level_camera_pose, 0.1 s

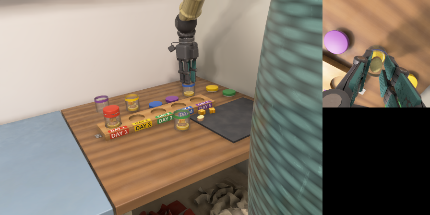R 87 367 1144, 0 100 1, 72 0 70, 25. Base. Camera 447, -3 40 92, 100 8 0
R522592536500600501572500570025 B500500500

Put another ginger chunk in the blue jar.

R522592536500600501571499570035
